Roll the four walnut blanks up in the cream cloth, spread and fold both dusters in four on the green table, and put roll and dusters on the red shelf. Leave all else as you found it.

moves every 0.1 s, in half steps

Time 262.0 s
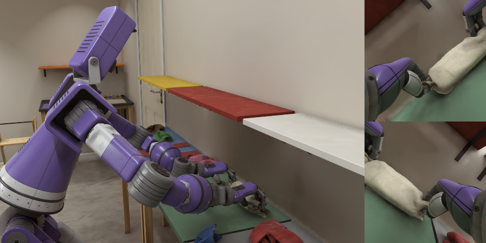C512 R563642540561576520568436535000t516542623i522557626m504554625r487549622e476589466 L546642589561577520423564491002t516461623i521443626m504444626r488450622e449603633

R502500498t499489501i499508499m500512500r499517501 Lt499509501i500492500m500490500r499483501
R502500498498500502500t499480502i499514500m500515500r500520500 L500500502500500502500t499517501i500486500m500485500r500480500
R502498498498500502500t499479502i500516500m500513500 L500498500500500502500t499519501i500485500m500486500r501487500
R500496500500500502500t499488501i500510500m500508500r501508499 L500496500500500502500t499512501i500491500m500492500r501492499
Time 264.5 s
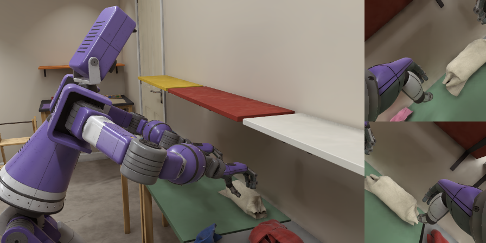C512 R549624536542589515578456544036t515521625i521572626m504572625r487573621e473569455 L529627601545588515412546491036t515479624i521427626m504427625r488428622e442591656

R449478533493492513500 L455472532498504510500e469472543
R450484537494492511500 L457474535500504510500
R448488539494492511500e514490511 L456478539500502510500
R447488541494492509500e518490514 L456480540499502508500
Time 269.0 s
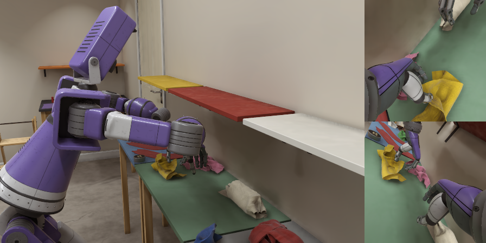C512 R511626595513599504536491593046t515516625i521577626m504577625r487578621e499567496 L488636647480598501402480506040t515480624i521426626m504425625r488425622e408569681

L490506500
hold
hold
hold
Lt500495500i500506500m500505500r500505500
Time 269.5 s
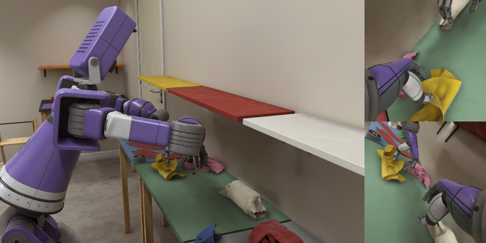C512 R511626595513599504536491593046t515516625i521577626m504577625r487578621e499567496 L487637647480598501402480506040t515480624i521426626m504425625r488425622e407569681

hold
Lt500495500i500506500m500505500r500505500
Lt500496500i500506500m500506500r500505500
Lt500496500i500506500m500505500r500505500
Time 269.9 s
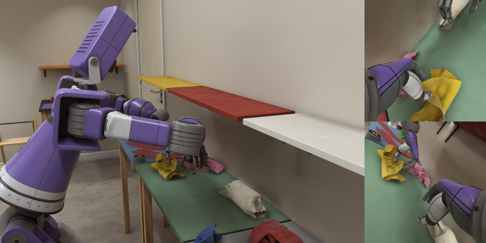C512 R510626595513599504536491593046t515516625i521577626m504577625r487578621e499567496 L487637647480598501402480506026t515474624i521434626m504433626r488432622e407569681

Li500506500m500506500r500505500
Lt500496500i500506500m500506500r500505500
Lt500496500i500506500m500506500r500505500
Lt500496500i500506500m500506500r500505500
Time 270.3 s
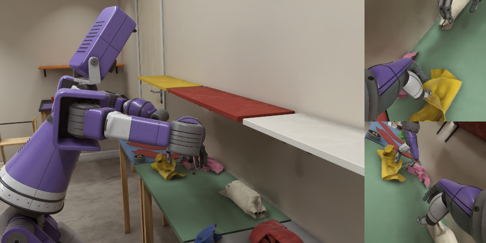C512 R510626595513599504536491593046t515516625i521577626m504577625r487578621e499567496 L487637647480598501402480506016t515470624i521441626m504439626r488438622e407569681

Lt500496500i500507500m500506500r500505500
Lt500496500i500507500m500506500r500505500
Lt500496500i500507499m500506499r500505500
Lt500495500i500507498m500506499r500505500
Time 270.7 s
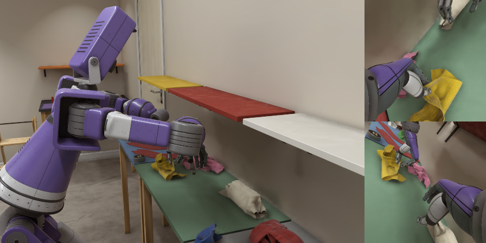C512 R510626595513599504536491593046t515516625i521577626m504577625r487578621e499567496 L487637647480598501402480506002t515465624i521450626m504448625r488445622e407569681

Lt500495500m500506500r500505500
Lt500495500m500505500r500505500
Lt500493500r500505500
Lt500493500r500504500
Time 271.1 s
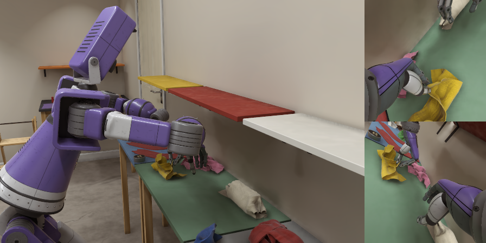C512 R510626595513599504536491593046t515516625i521577626m504577625r487578621e499567496 L487637647480598501402480506000t515463625i522450626m503452626r488450622e407569681

Lt500495498i499502499
Lt500490497i499506498m501503499
Lt501486495i499509497m501504498
L498502500m501504498
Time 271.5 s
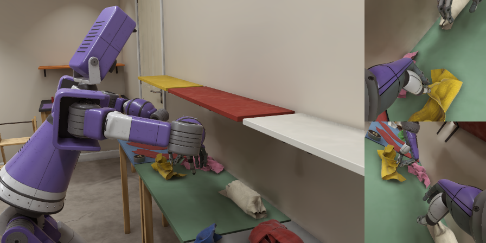C512 R510626595513599504536491593046t515516625i521577626m504577625r487578621e499567496 L487637647480598501402480506000t515463625i522450625m504453626r488453622e407569681

hold
hold
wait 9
R498502510500496502500t500496500i500504500m500504500r500504500 L497494506
R494506521501490504500t500490500i500510500m500510500r500510500 L492488509499500496500
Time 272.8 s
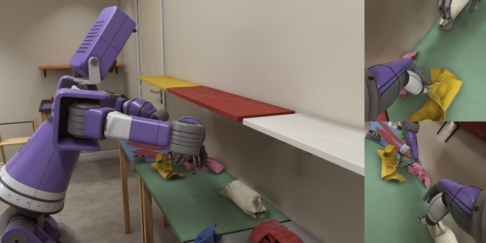C512 R510626596513599504535491593047t515516625i521578626m504578625r487578621e499567497 L486637648480598501402480506000t515463625i522450625m504453626r488453622e406569681

R489510535501482506500 L489480514500500492500
R486512544500478508500 L486476518500500490500
R487512546500476508500 L485474524500500490500
R487512548501476506500 L485476526500502492500
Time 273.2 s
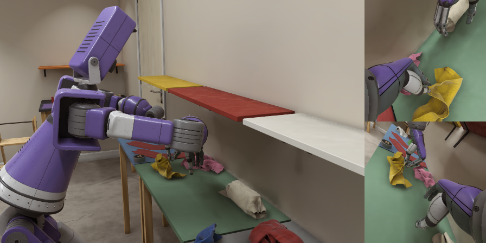C512 R507628604506600506522493597065t515507625i521587626m504587625r487587621e501567504 L484632651486599501401486506000t515463625i522450625m504453626r488453622e399566683

R487512548501476506500 L485480528498502491500
R485512548499478506500 L487484528498502491500
R485512548497480504500e502498553 L486488532500502492500
R485514548497480504500e499498557 L486492532500502492500
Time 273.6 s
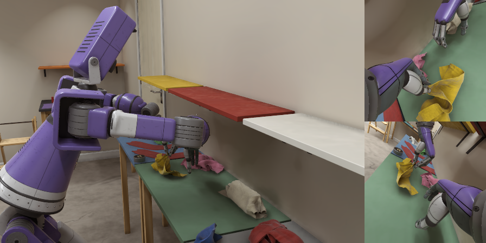C512 R504631613502600506507494600065t515506625i521587626m504587625r487587621e501567515 L481629656492600500401492507000t515463625i522450625m504453626r488453622e391564683

R485512546498482502500e496506554 L485492534499502494500
R483512546498482502500 L485494536499502494500
R483514548496482499500 L485494536499502494500
R483514548496484499500 L485494536500502492500
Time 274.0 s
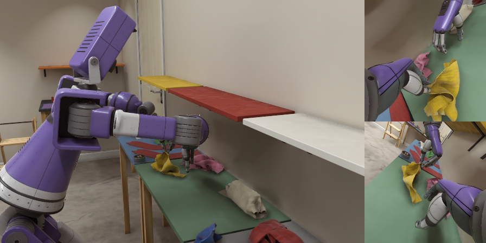C512 R501633623499600504493496600065t515506625i521587626m504587625r487587621e500569527 L478627664497600500400497509000t515463625i522450625m504453626r488453622e384561683

R482514550496484499500 L485494536500502492500
R483514546496484499500 L483494534499502494500
R487510538498486500500 L489494526499502496500
R491506527498490500500 L492496521501502496500
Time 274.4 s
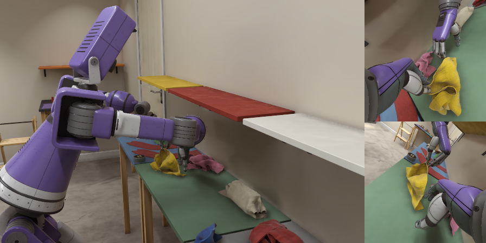C512 R497636633500600501480499598065t515506625i521587626m504587625r487587621e496573538 L475626671502600499401502510000t515463625i522450625m504453626r488453622e379559682

R495504513 L496498509
hold
L500500500
hold
hold
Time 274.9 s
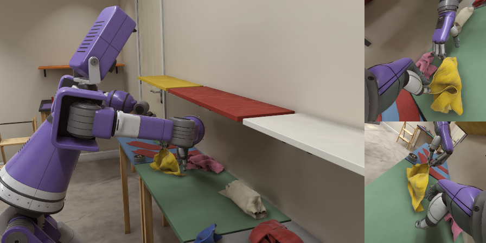C512 R496637635500600500479500598065t515506625i521587626m504587625r487587621e495573541 L475626673503600500401503511000t515463625i522450625m504453626r488453622e378559682

hold
R499504504500498500500t500502500i500499500m500497500r500497500
R499508508500496500500t500505500i500497500m500495500r500494500
R497514514500494500500m500495500
R499518518500494500500t500504500i500496500m500496500r500496500
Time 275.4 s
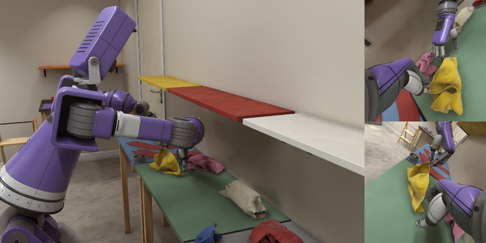C512 R496638637500600500476500597058t515510625i521585626m504583625r487583621e494575543 L475626673503600500401503511000t515463625i522450625m504453626r488453622e378559682

R499520518500494500500t500503500i500496500
R497520514500494500500t500501500i500500499m500499500r500496500
R498518510t500506500i500498500m500498500r500496500
R499516506t500501500i500499500m500499500r500499500
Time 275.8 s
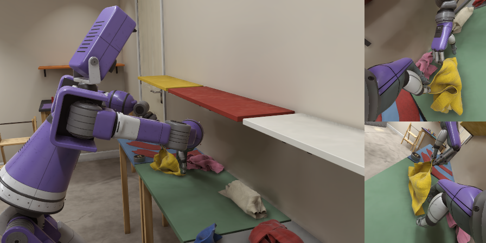C512 R496643640500600500472500596053t515513625i521582625m504581625r487578621e491578547 L475626673503600500401503511000t515463625i522450625m504453626r488453622e378559682

R497516506t500504500i500496500m500498500r500497500
R497516504t500498500i500499500m500501500r500503500
R498516502m500501500e493518503
R500516500m500501500
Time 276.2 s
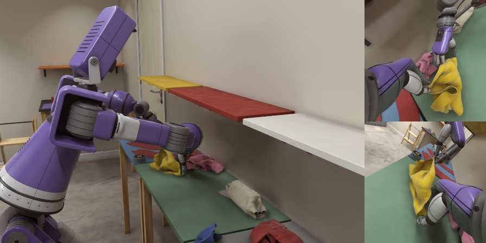C512 R495646641500600500472500596051t515514625i521580625m504580625r487580621e490581548 L475626673503600500401503511000t515463625i522450625m504453626r488453622e378559682

R500514502
R500508502
R498504502
hold
hold
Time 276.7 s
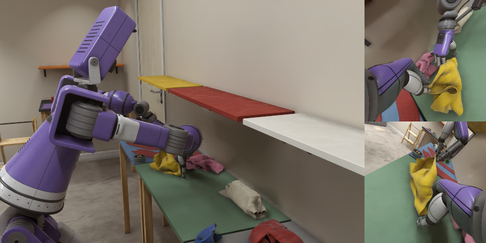C512 R495648641500600500472500596052t515513625i521580626m504580625r487581621e489583549 L475626673503600500401503511000t515463625i522450625m504453626r488453622e378559682

Rt500506500i500494500m500494500r500494500
Rt500512500i500489500m500489500r500489500
Rt500512500i500488500m500488500r500488500
Rt500512500m500489500r500489500
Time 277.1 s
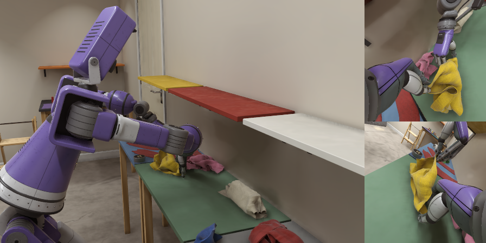C512 R495648641500600500472500596032t515522625i521569626m504569625r487569621e489582549 L475626673503600500401503511000t515463626i522450625m504453626r488453622e378559682

Rt500505500i500494500m500495500r500495500
Rt500505500m500497500r500497500
Rt500504499r500495500
Rt501509498i500495499m500497500r500493500
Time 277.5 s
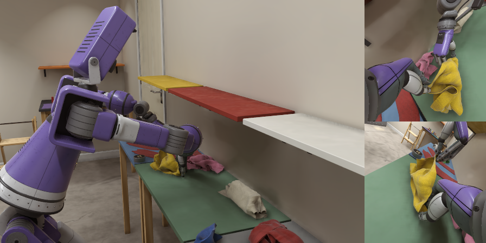C512 R495648641500600500472500596023t515526625i521565626m504565625r487564621e489582549 L475626673503600500401503511000t515463625i522450625m504453626r488453622e378559682

Rt501511497i500494498m500496499
Rt501508498
Rt500502500i500498500r500498500
Rt500498501i500501501
Rt499497501
Rm500499501r500498500
